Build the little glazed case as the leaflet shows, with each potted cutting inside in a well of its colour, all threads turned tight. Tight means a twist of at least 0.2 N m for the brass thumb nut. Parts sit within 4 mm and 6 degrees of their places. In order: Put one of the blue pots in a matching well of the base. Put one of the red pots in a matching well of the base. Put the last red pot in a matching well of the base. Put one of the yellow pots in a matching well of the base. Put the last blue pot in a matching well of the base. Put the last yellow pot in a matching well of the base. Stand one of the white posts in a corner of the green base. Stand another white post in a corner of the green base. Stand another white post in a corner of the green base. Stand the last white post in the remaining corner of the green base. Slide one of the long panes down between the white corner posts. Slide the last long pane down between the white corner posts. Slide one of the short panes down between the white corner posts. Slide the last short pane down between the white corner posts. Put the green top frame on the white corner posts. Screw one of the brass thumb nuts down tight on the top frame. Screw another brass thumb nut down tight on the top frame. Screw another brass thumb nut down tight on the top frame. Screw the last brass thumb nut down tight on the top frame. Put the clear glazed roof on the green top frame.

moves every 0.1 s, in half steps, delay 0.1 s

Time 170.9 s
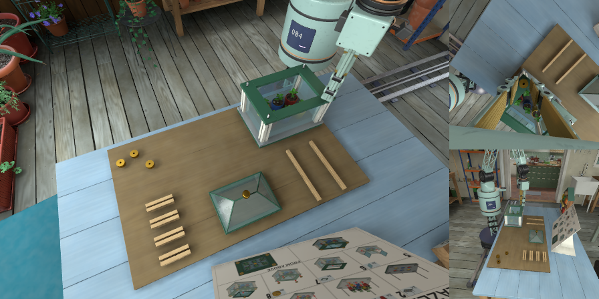C559 R576625373500600500457500410034e586438430

R500500500500418500500
R500500500500418500500
R500500500500416500500
R500500500500416500500
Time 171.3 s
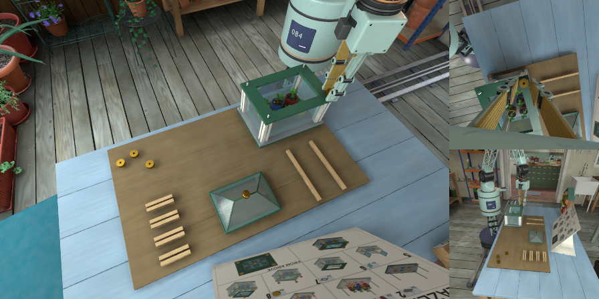C559 R576625373500600500517500401034e586438430

R500500500500418500500
R500500500500418500500
R500500500500418500500
R500500500500416500500
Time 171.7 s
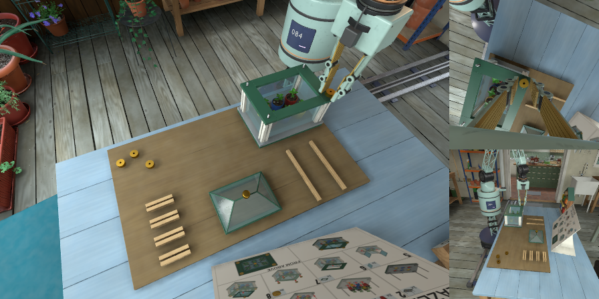C559 R576625373500600500570500429034e586438430

R500500500500416500500
R500500500500418500500
R500500500500418500500
R500500500500416500500
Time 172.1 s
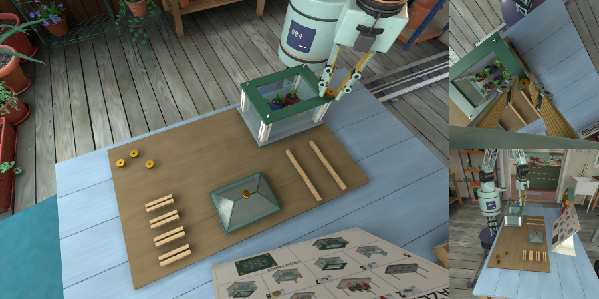C559 R576625373500600500598500483034e586438430

R500500500500416500500
R500500500500418500500
R500500500498418500500
R500500500500418500500
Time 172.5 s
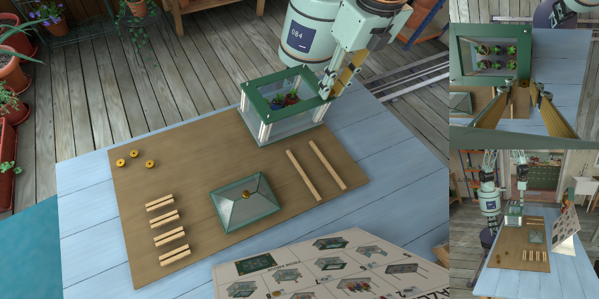C559 R576625373500600500590500543034e586438430

R500500500500418502500
R500500500500416502500
R500500500500416500500
R500500500500418500500
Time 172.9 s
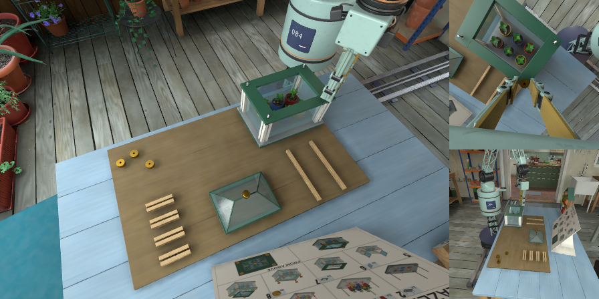C559 R576625373500600500549500587034e586438430

R500500500500418500500
R500500500500418500500
R498500500500416500500
R500500500500416500500
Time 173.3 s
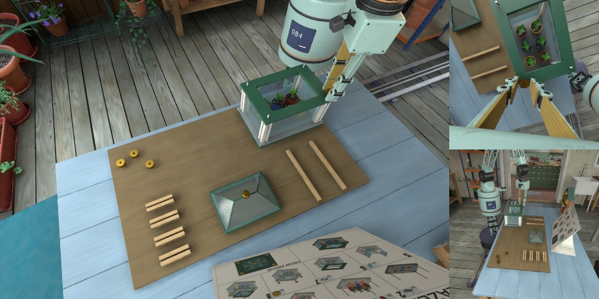C559 R576625373500600500490500600034e586438430

R500500500500418500500
R500500500500418500500
R500500500500418500500
R500500500500416500500
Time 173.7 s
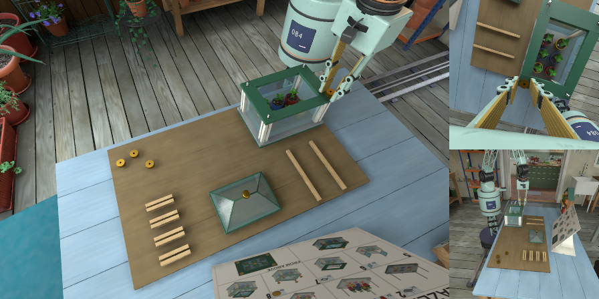C559 R576625373500600500435500576034e586438430

R500500500500418500500
R500500500500444500500
hold
hold
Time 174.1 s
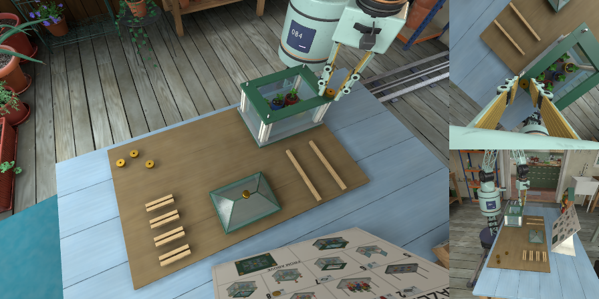C559 R576625373500600500410500544034e586438430

hold
R500500500500534500486
R500500500500568500500
R500500500500584500500
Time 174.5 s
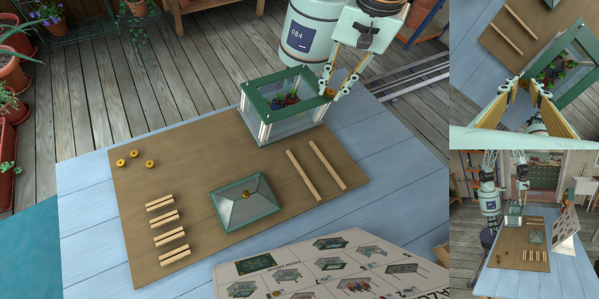C559 R576625373500600500423500564025e586438430

R500500500500586500500
R500500500500582500500
R500500500500568500495
R500500498500548500500
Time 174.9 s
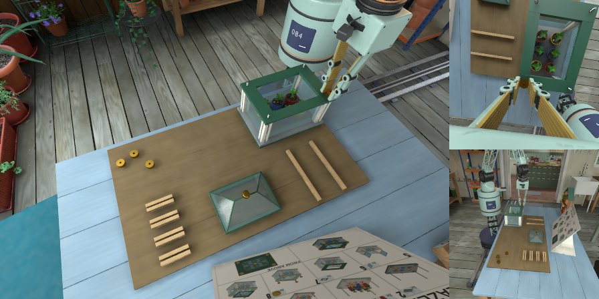C559 R576625373500600500471500596024e586438430

R500500498500534500500
R500500498500528500500
R500500498500526500500
R500500498500526500500
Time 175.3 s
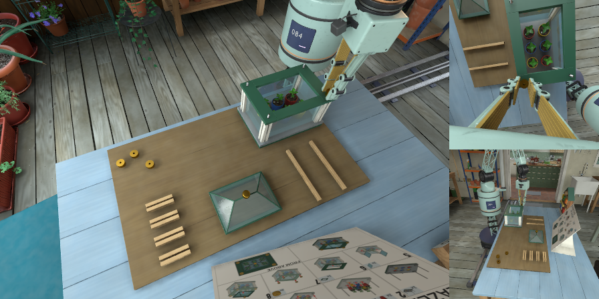C559 R576625373500600500494500600024e586438430

R500500498500526500500
R500500498500528500500
R500500498500528500500
R500500498500528500500
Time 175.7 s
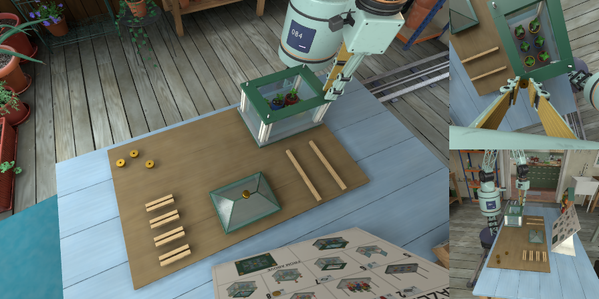C559 R576625373500600500514500599024e586438430

R500500498500526500500
R500500498500526500500
R500500498500528500500
R500500498500528500500
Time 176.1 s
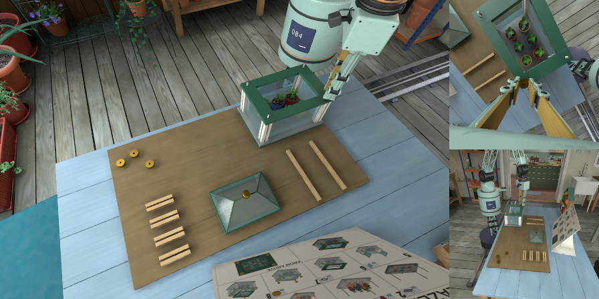C559 R576625373500600500534500594024e586438430

R500500498500526500500
R500500498500526500500
R500500498500538500500
R500500498500560500500
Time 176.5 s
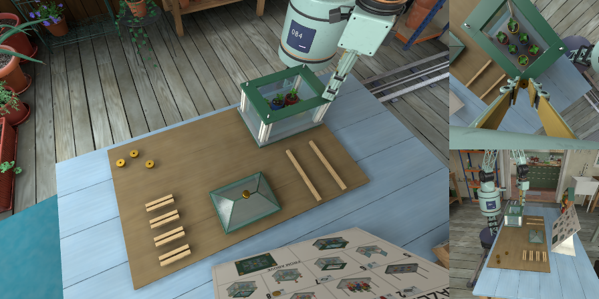C559 R576625373500600500554500584024e586438430

R500500498500576500500
R501500496500566500500
R501500496498544500500
R501500496498530500500
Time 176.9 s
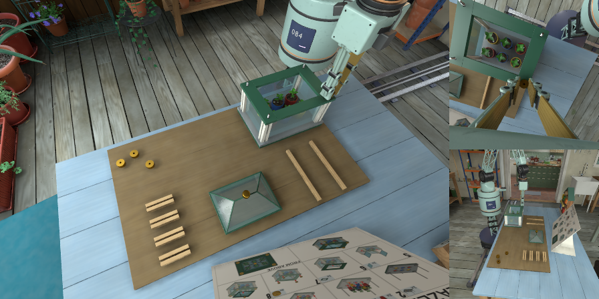C559 R576625373500600500586500551024e586438430

R499500496498528500500
R499500496500528500500
R499500496500528500500
R499500496498526500500
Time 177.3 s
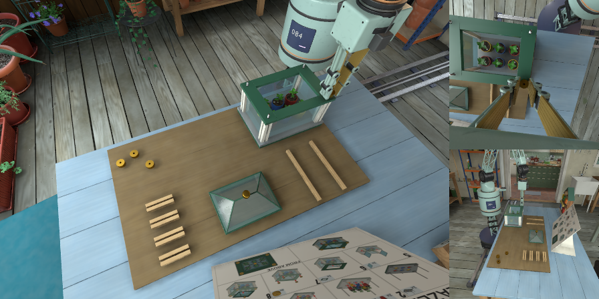C559 R576625373500600501595500532024e586438429

R499500496498526500500
R499500496498528500500
R499500496500528500500
R499498496500526500500
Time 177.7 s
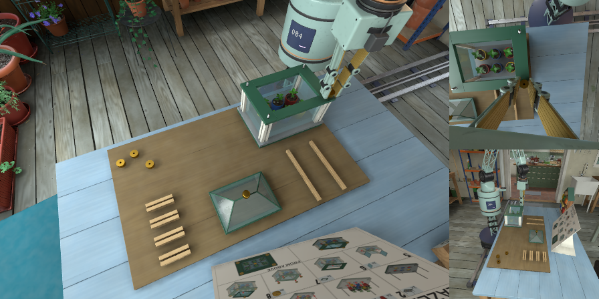C559 R576625373500600500599500513024e586438430

R499498496500526500500
R499500496498528502500
R499500496498528502500
R499498496498526500500
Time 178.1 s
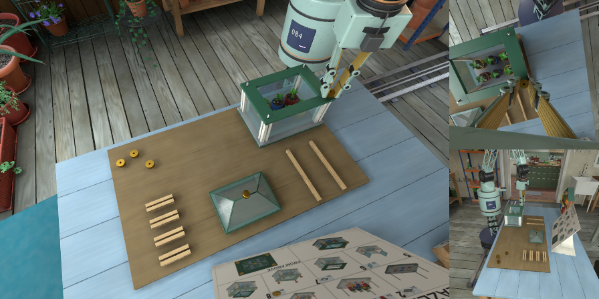C559 R576625373500600500600500492024e586438430

R499498496500526500500
R499498496498540500500
R499498496498562500500
R498498498498576500500
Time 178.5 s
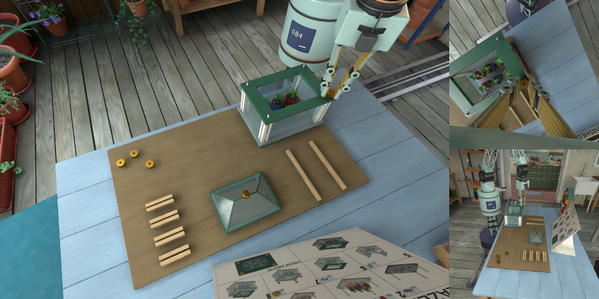C559 R576625373501600500592500462024e586438430

R499498496500564502500
R498498498500542500500
R498498498500530500500
R496498497498528502500
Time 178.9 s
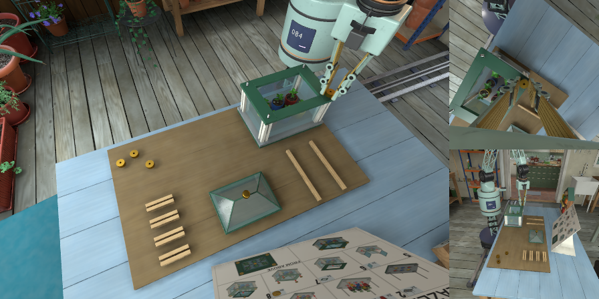C559 R576625373501600501572500431024e586438429

R498498498498528502500
R498498498498528500500
R498498498500526500500
R496498497500526500500
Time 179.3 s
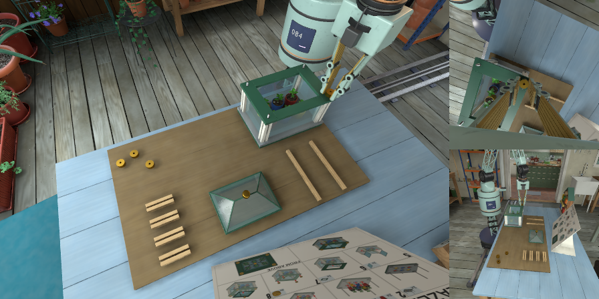C559 R576625373500600500557500418024e586438430

R496498497500544500500
R496498497500566500500
R498498498500576502500
R498498498500560502500
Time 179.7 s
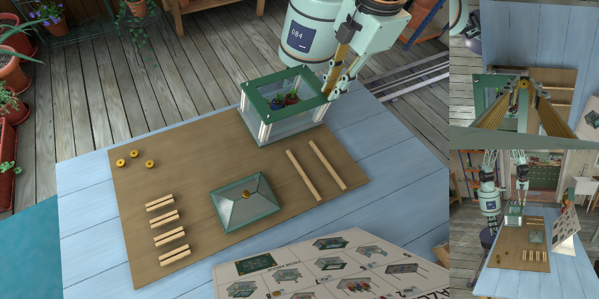C559 R576625373501600500518500402024e586438429

R498498498500540502500
R496498497500528500500
R496498499500526500500
R496498499500528502500
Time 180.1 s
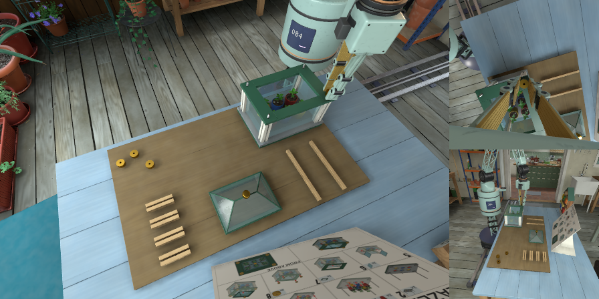C559 R576625373501600500492500400024e585438429

R498498500500528502500
R498498500500526502500
R498498500498528500500
R498498500500548502500
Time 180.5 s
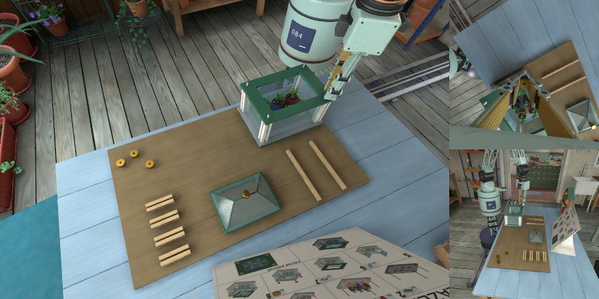C559 R576625373500600500471500404024e586438430

R496498499500570500500
R498498500500574500500
R498498500500556500500
R498498500500536502500
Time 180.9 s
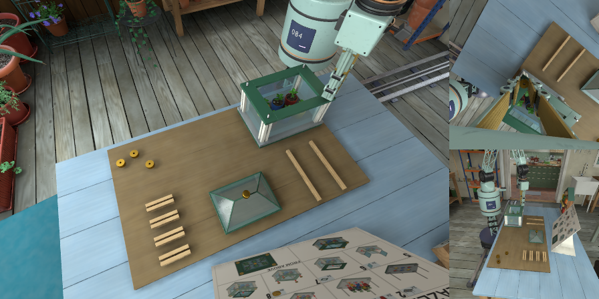C559 R576625373501600500431500428024e586438430

R498498500500528502500
R498498500500528500500
R498498500500528500500
R498498500500526500500
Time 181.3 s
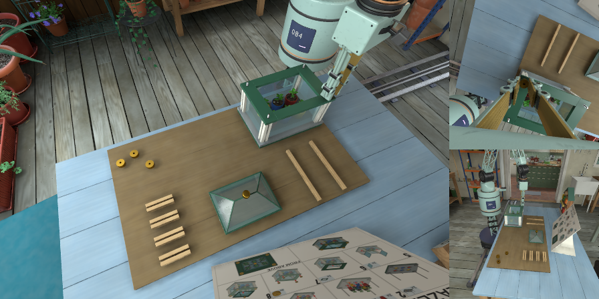C559 R576625373500600500417500444024e586438429

R498498500500526500500
R498498500500532500500
R498498500500552500500
R498498500500574500500
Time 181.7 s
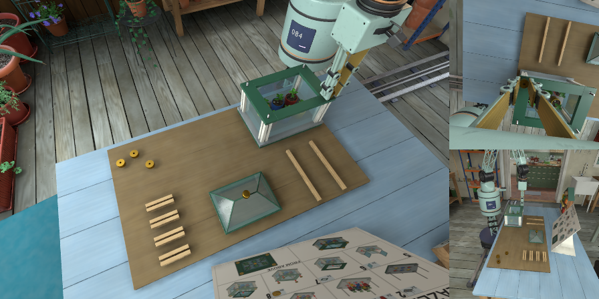C559 R576625373500600500405500469024e586438429

R498498500500552500510
R498498500500488500500
R498498500500436502500
R498498500500432502500
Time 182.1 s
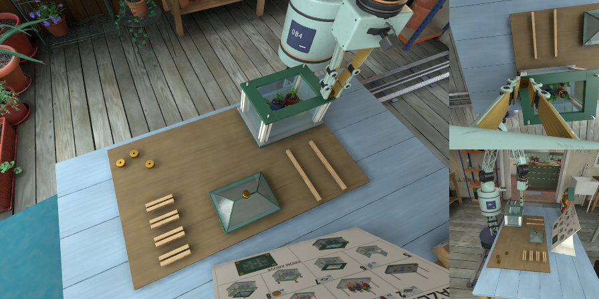C559 R576625373500600500404500471024e586438429

R498498500500452500500
R498498500500466500500
R500500500500470500500
R502500500500472500500
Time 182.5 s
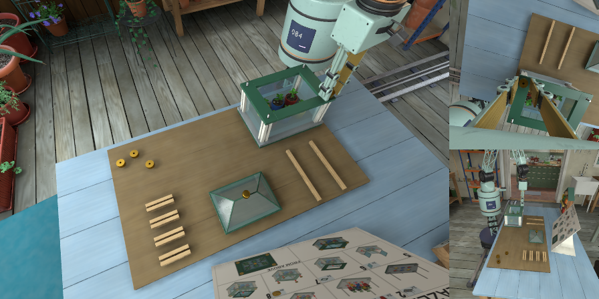C559 R576625373500600500417500444034e586438430

R500500500500472500500
R500500500500472500500
R500500500500472500500
R500500500500460500500
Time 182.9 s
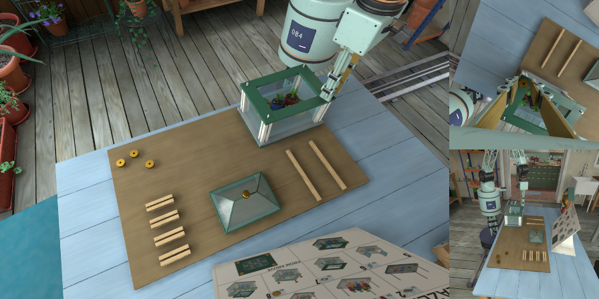C559 R576625373500600500430500428034e586438430

R500500500500436500500
R500500500500422500500
R500500500500418500500
R500500500500418500500
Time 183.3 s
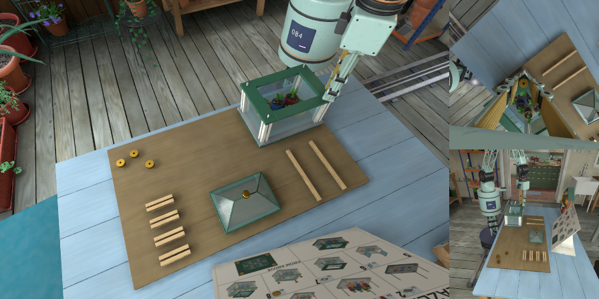C559 R576625373500600500475500403034e586438430

R500500500500416500500
R500500500500416500500
R500500500500416500500
R500500500500418500500
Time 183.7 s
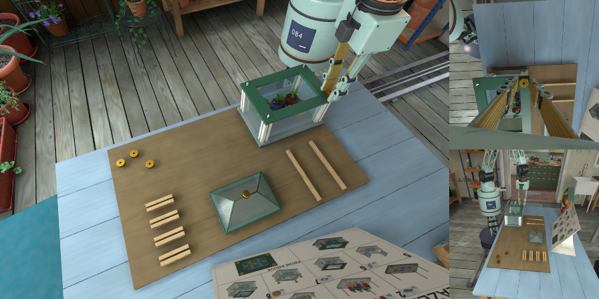C559 R576625373500600500536500407034e586438430

R500500500500418500500
R500500500500418500500
R500500500500418502500
R500500500500418502500
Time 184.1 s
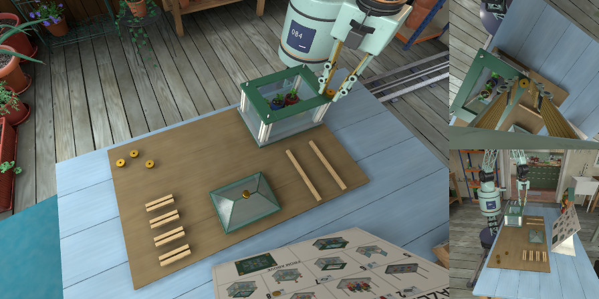C559 R576625373500600500583500444034e586438430

R500500500500416500500
R500500500500416500500
R500500500500416500500
R500500500500418500500
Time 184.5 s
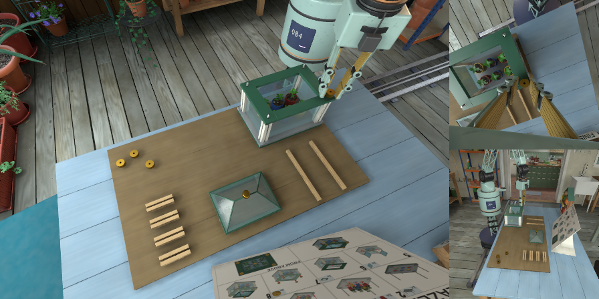C559 R576625373500600500600500503034e586437430

R498500500500418500500
R500500500500418500500
R500500500500416500500
R500500500500416500500
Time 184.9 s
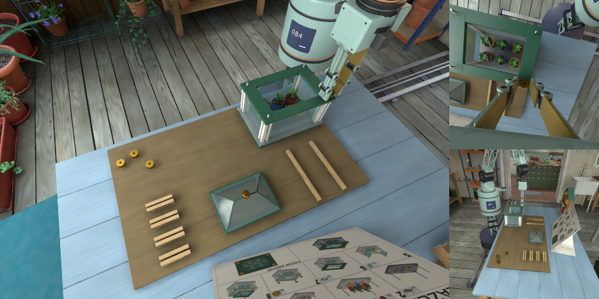C559 R576625373500600500580500560034e586438430

R500500500500418502500
R500500500500418502500
R500500500500416500500
R500500500500416500500
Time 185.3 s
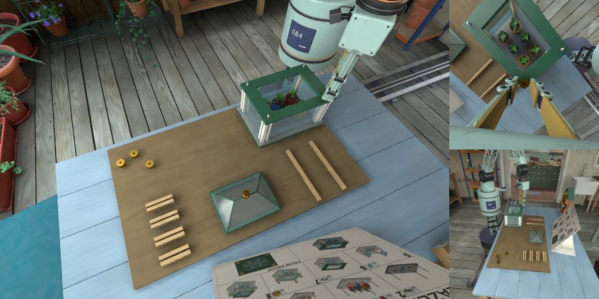C559 R576625373500600500531500595034e586438430

R500500500500418500500
R500500500500418500500
R500500500500416500500
R500500500500416500500
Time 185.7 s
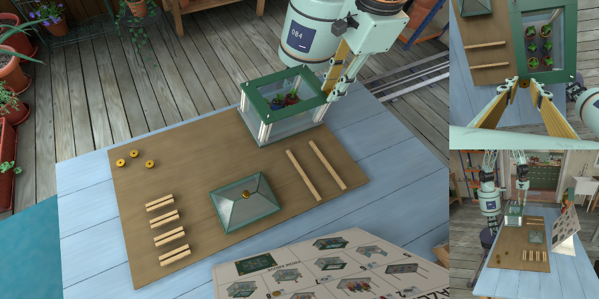C559 R576625373500600500471500596034e586438430

R500500500500420500500
R500500500500438500500
R500500500500458500500
R500500500500470500500
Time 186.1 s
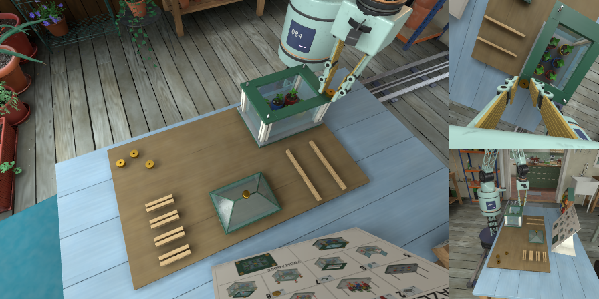C559 R576625373500600500431500572034e586438430

R500500500500474500500
R500500500500474500500
R500500500500474500500
R500500500500474500500
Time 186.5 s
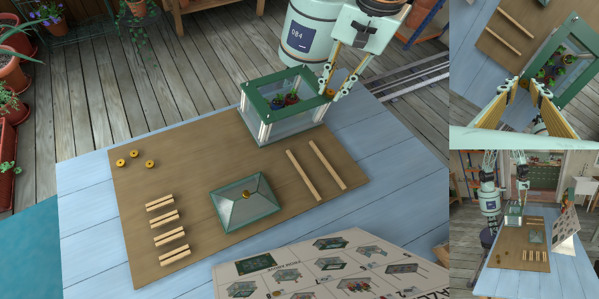C559 R576625373500600500418500557034e586438430

R500500500500474500500
R500500500500482500500
R500500500500492500500
hold
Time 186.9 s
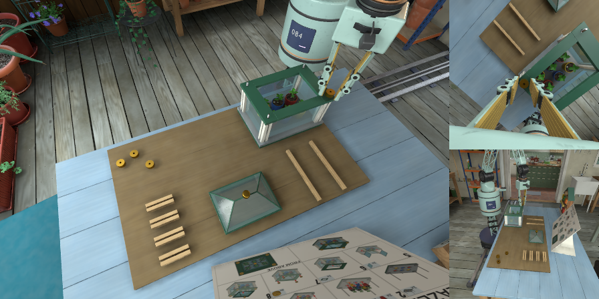C559 R576625373500600500411500545034e586438430

hold
R500500500500534500486
R500500500500568500500
R500500500500584500500
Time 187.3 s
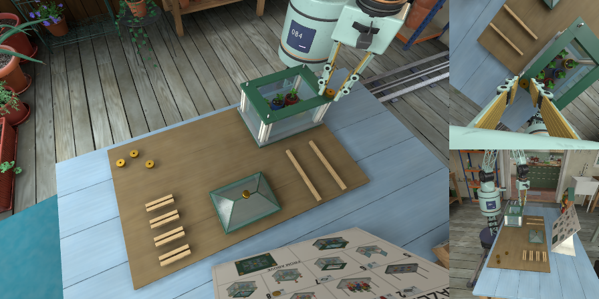C559 R576625373500600500424500565030e586438430

R500500500500584500500
R500500500500584500500
R500500500500584500500
R500500500500584500493
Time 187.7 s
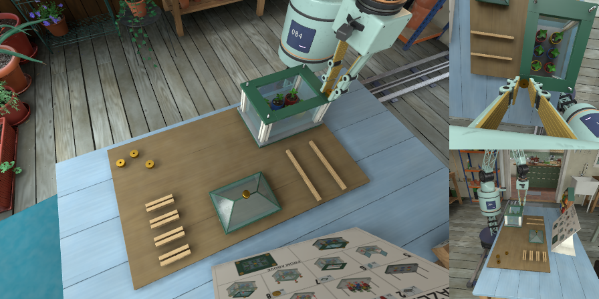C559 R576625373500600500476500597026e586438430

R500500498500584500504
R500500498500582500500
R500500498500582500500
R500500498500584500500
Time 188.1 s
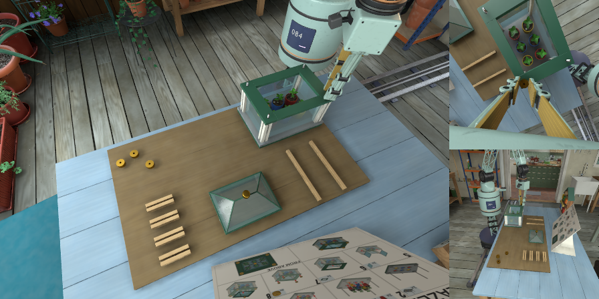C559 R576625373500600500536500593026e586438430

R500500498500584500500
R500500498500582500500
R500500498498570500500
R500500498498550500500
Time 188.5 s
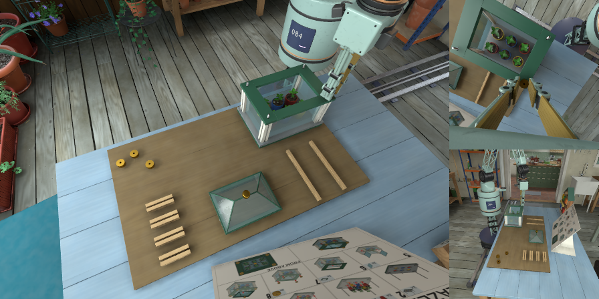C559 R576625373500600500581500558026e586438430

R498500498500534500500
R498500498500528500500
R500500498500526500500
R500500498498526500500
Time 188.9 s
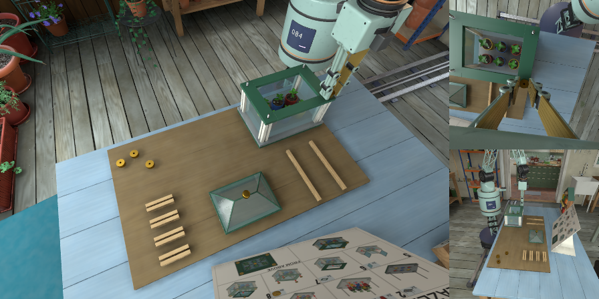C559 R576625373500600500593500538026e586438430

R498500498498528500500
R498500498498528500500
R498500498500538500500
R499500496500558500500
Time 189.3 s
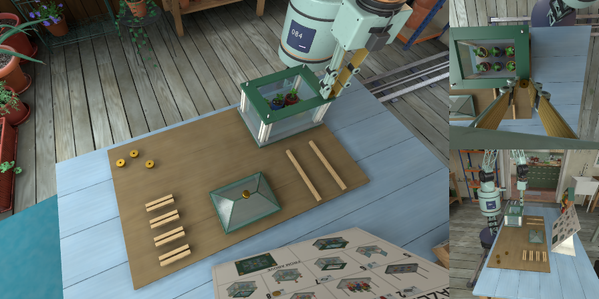C559 R576625373500600500599500515026e586438430

R499500496500574500500
R498500498498582500500
R498498498498584500500
R498498498498584500500
